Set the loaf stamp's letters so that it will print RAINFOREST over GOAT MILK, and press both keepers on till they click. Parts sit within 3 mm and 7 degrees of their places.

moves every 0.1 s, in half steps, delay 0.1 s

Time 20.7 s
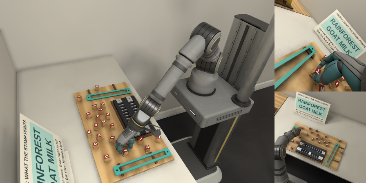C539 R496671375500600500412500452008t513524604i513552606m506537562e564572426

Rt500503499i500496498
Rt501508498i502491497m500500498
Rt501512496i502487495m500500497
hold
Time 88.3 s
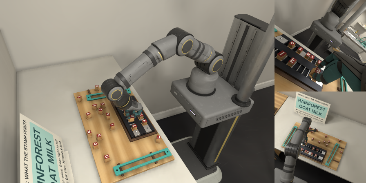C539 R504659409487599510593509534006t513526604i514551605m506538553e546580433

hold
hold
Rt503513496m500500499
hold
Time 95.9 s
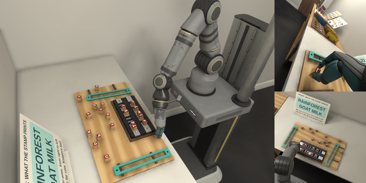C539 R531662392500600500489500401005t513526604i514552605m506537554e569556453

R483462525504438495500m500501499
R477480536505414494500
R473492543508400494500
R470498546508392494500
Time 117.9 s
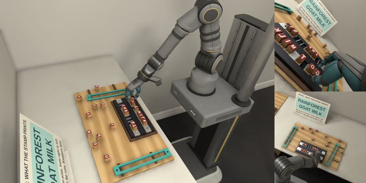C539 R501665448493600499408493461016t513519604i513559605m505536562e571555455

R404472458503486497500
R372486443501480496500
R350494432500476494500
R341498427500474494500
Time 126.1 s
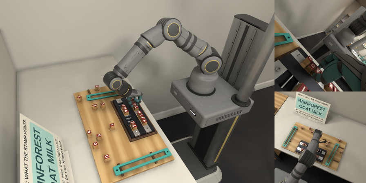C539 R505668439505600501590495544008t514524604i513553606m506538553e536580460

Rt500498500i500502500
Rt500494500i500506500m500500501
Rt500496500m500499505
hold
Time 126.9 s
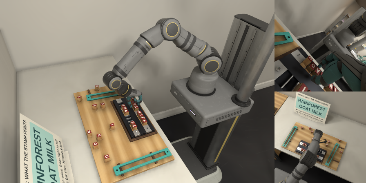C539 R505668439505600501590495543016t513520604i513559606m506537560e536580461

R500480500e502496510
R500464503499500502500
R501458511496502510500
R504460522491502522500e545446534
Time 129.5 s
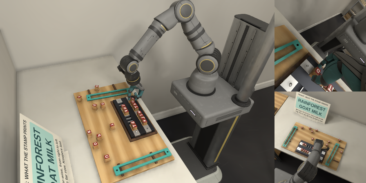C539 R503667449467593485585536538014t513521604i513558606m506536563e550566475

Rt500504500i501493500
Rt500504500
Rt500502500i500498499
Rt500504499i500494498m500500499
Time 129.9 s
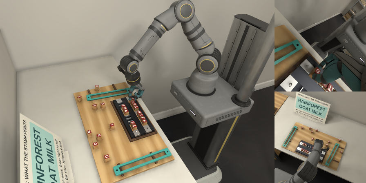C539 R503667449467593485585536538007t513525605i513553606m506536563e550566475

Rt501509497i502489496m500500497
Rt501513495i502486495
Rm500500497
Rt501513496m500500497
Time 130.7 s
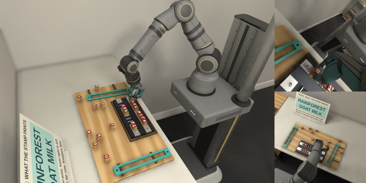C539 R503667449467593485585536538005t513526604i513551605m506537557e550566475

R496474499504500493500m500500497
R493464496508502485500
R492462493517502478500
R494464492527504473500
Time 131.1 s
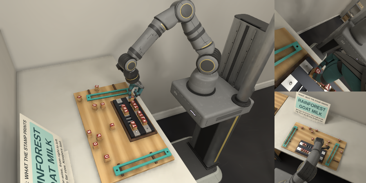C539 R502662448472595489587530539006t513526604i513551605m506537554e549567474

R496474489534504474500m500501499
R496484489535504478500
R498492493526504486500
hold
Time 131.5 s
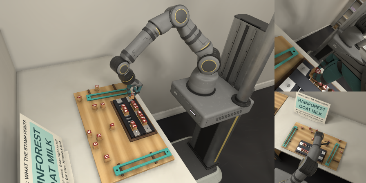C539 R502659447484599504591513540006t513526604i513551605m506538553e544570470

hold
R500500500503500500500
hold
hold
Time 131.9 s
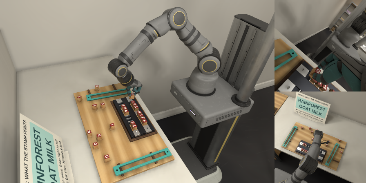C539 R502659447486599509591509540006t513526604i513551605m506538553e542572468

hold
R500512500503500497500
R498526499504500495500
R498532499504500495500
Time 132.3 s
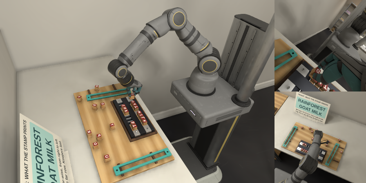C539 R502660447487599510591509540006t513526604i513551605m506538553e542573468

R497532500
R500524500
R500518500
R503512500
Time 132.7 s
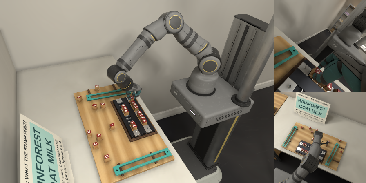C539 R502665447488599511591506540006t513526604i513551605m506538553e539576467

R506506500
R503506500495500493500
R497508503491500486500
R492510506487500478500
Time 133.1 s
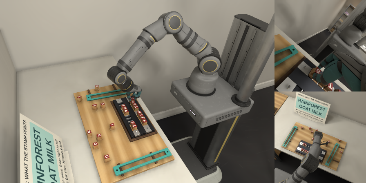C539 R503666447489599510591506540006t513525604i513551605m506538553e538576467

R489512506486500474500t501510497i502490497
R492508506489500479500t500503499i500497499
Rt500499500i500501500
Rt500499500i500501500
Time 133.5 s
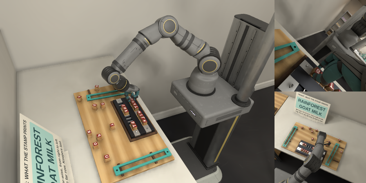C539 R502668448502600503592497540007t513525604i513551605m506538553e535582469

Rt500498500i500502500
Rt500498500i500502500
Rt500496500i500504500
Ri500504500
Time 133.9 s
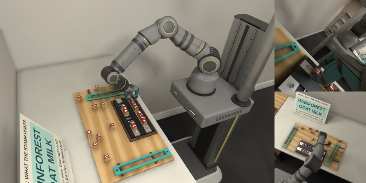C539 R502668448503600503591497540011t513522604i513554605m506538553e534582469

Rt500498500i500504500m500499504
Rm500500505
Ri500502500
R500498500m499500505
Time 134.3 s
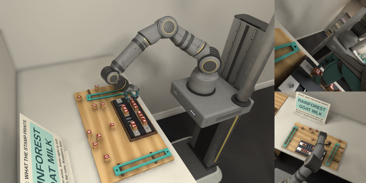C539 R502668448503600503592497540015t513520604i513558605m506537557e534582469

R500494500m499500504
R500480500m500499504
R498464499500502500500m500500502
R492458488501516496500
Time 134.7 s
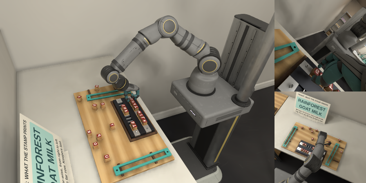C539 R502666448503600503592497540015t513520604i513559605m505537561e535582469

R484460473501536493500
R470474452501564490500
R460486436501588490500
R456496426499602489500
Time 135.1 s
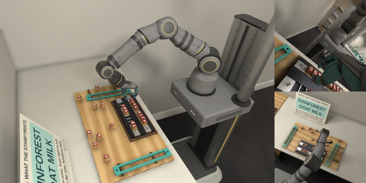C539 R498661441507600502599493513015t513520604i513559605m505537562e532585468

R454498422499610489500
R454500419496612489500
R454500419495614490500
R454500419492614493500
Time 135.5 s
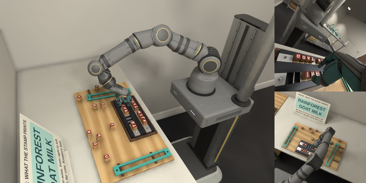C539 R491661429512599495588487455015t513520604i513559605m505537562e529592468

R452498421493614496500
R452498421494614498500
R454498419494614498500
R455498418494614500500
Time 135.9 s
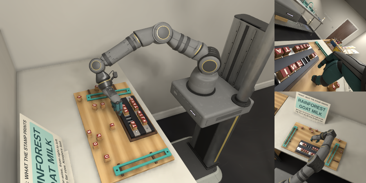C539 R484661415508599486546484413015t513520604i513559605m505537562e531588472

R457498419494614500500
R457498419499614502500
R457500419500616500500
R457500419504616501500
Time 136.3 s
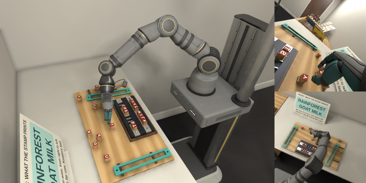C539 R476660402499598482487482402015t513520604i513559605m505537562e536580471

R458504421508614499500
R461502429511604496500
R463500433512592495500e556478336
R463496439512582492500e567500324
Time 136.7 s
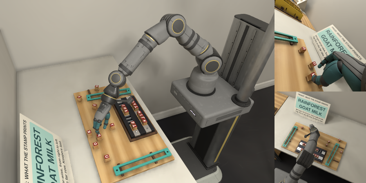C539 R470662390495599491435490425015t513520604i513559605m505537562e542574452

R467496444514572491500e563526332
R471498454513558488500e553544358
R482498469511538494500
R490498484
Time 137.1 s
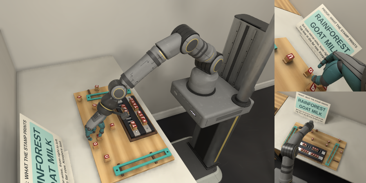C539 R466663383500600498414499449015t513520604i513559605m505537562e548578433

R497498495504508501500
hold
hold
hold
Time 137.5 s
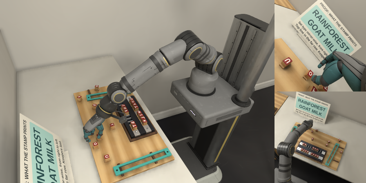C539 R465662382500600500411500454015t513520604i513559605m505537562e551581427

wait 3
R497498503
hold
hold
R500500503
hold
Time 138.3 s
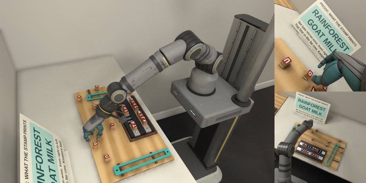C539 R465662382500600500411500454015t513520604i513559605m505537562e551581427

hold
R500502500
R503516497498502499500
R505532497498504499500
R505542497
R504542498
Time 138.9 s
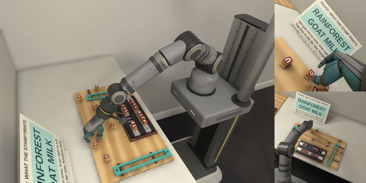C539 R466665382500600500411500455015t513520604i513559605m505537562e550582426

R503532500
R502520501t500502500i500498500
Rt500504500i500496500
R499504502i500496500
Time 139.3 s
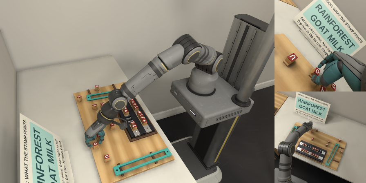C539 R466670381500600500410500455014t513521604i513558605m505537562e549584425

Rt500503500i500495500
Rt500503500i500495500
Ri500495500
Rt500503500
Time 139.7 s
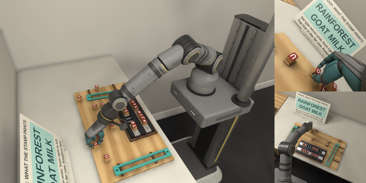C539 R466671381500600500410500455008t513524604i513553605m505537562e549584425

Rt500501500i500497499
Rt501507498i501492497m500500499
Rt501512496i502488495m500500497
Rt501513496i502488496
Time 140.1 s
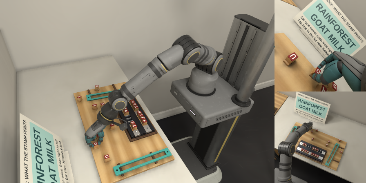C539 R466671381500600500411500455006t513525604i513551605m505537561e549584425

Rt501513496i502488496m500500497
Rm500500497
hold
R499496502m500500497
R499484502
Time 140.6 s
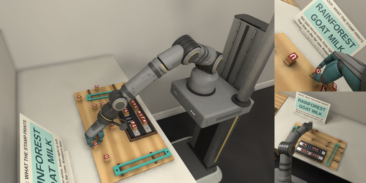C539 R466671381500600500410500455006t513526604i513551605m505537557e549584425

R499470502
R502454501m500500498
R503442505
R516440522498500499500
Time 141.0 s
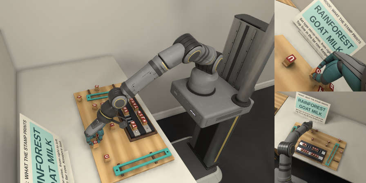C539 R466667381500600500411500455006t513526604i513551605m505537555e550583426

R530442545497502495500m500501498
R555458577497502492500
R575476606495504488500
R589492623493504486500
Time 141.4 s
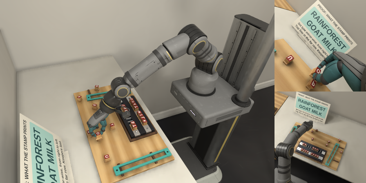C539 R471658389502600498410501456006t513526604i513551605m505538553e556571434

R595498631492504485500
R595500634492504485500
R595500631493504486500
R580506612495504488500
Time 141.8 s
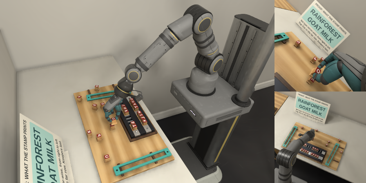C539 R486657409510599493409506458006t513526604i513551605m505538552e562560451

R562510587
R539512553498502493500
R519508527
hold
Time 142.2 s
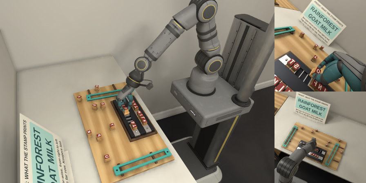C539 R496659422514599491409509460006t513526604i513551605m505538552e566556458

hold
hold
hold
R500514503501502498500
R502528501
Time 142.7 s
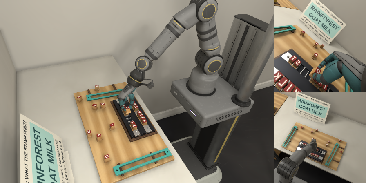C539 R497659423514599491409510460006t513526604i513551605m505538552e566556458

R502534501501504498500
R500532500
R499526502
R499520502
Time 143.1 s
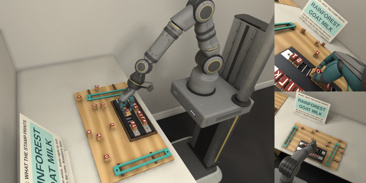C539 R497663423515599492408511461006t513526604i513551605m505538552e563558458

R496512502
R493508502
R496506499505500507500
R501508498508500512500
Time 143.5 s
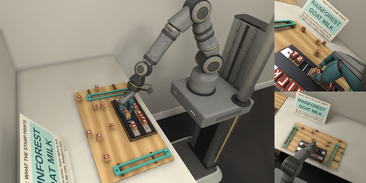C539 R496666423515599492408511462006t513526604i513551605m505538552e560559459

R508510497514500520500
R510510495516500524500t501510497i502491497e493502526
R507508495513500519500t500503499i500497499
R504504498508500512500t500499500i500501500
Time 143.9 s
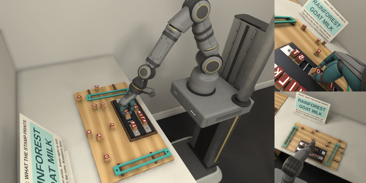C539 R497668423506600498408505462006t513526604i513551605m505538552e560559461

Rt500499500
R500500500t500498500i500502500
Rt500498500i500502500
Rt500496500i500504500
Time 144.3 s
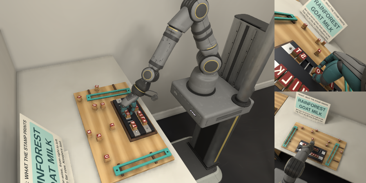C539 R497668423501600501407501462010t513523604i513553605m505538552e559559463

Rt500497500i500504500m500500502
Rm500499505
Ri499503500
Rm500500505
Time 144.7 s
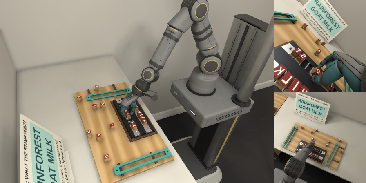C539 R497668422501600501407501462014t512520604i513557605m505538554e559559463

R499498502m500500505
R499494502m500500502
R499480502m500500502
R497466503m500500502
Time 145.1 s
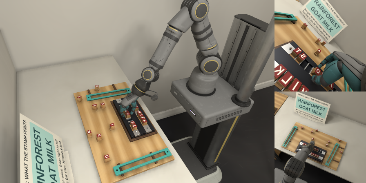C539 R497668423501600501407501462015t512520604i512559605m505537560e560559462

R490462515500504500500
R479466527500508500500
R469474539500510500500e526494464
R446482564500518500500e508502464
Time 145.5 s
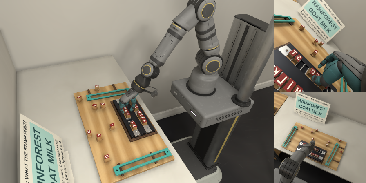C539 R496663424501600501407501464015t512520604i512559605m506537562e565557459

R422488594499526502500e485510468
R400492623499536502500e463520478
R390496637499540502500
R387498643502540501500
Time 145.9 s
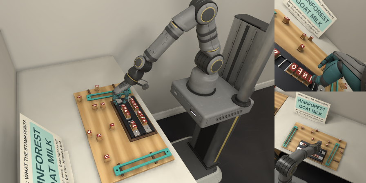C539 R486661437501600500403501475015t512520604i512559605m506537562e564558454

R389500642502540501500
R389500642502540501500
R390500640502540501500
R405506624502534501500
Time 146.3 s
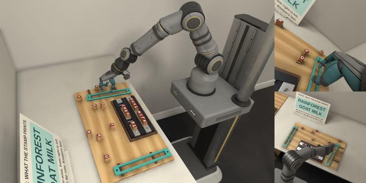C539 R468661459501600500400501497015t512520604i512559605m506537562e553564452

R424512598502528501500
R452514564500518503500
hold
hold
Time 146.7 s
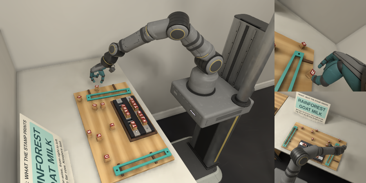C539 R454662476501600500401501514015t512520604i512559605m506537562e542574452

hold
hold
R498518496
R498536490500498500500
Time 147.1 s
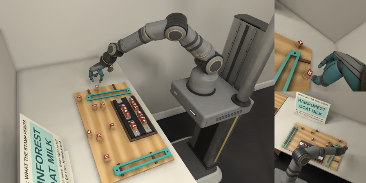C539 R453662477500600500401500515015t512520604i512559605m506537562e542574452

R498546490e483520501
R498544493e483518504
R500532497e487514502
R498520499t500502500i500498500e492508506
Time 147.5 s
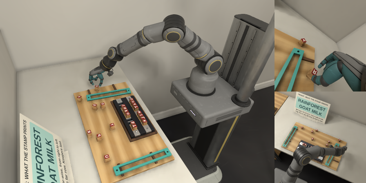C539 R453668476500600500401500514015t512520604i512559605m506537562e540577452

Rt500504500i500496500e496504505
Ri500496500
Ri500495500
Rt500503500i500495500
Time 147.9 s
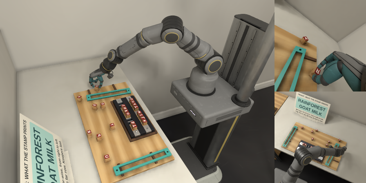C539 R453671476500600500401500514011t513523604i512556605m506537562e539578453

Ri500495500
Rt500503500i500496500
Rt500501500i500497499
Rt501507498i501493497m500500499
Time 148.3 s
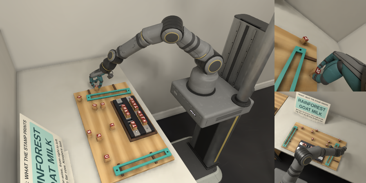C539 R453671476500600500401500514008t513524604i513552606m506537562e539578453

Rt501512496i502488495m500500497
Rt501513496
Rm500500497
Rm500500497
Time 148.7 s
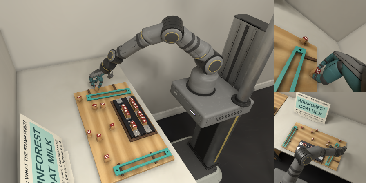C539 R453671476500600500401500514006t513525604i513551605m506537559e539578453

hold
R500496500m500500497
R500486500
R500472500
R500456500m500500498
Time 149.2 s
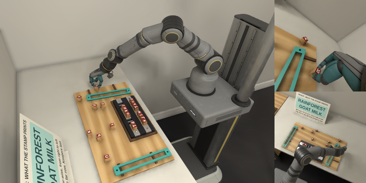C539 R453669476500600500401500514006t513525604i513551605m506537555e539577453

R503444500500502500500
R510438495501516508500
R520444486502534515500m500500498
R532464472504560520500
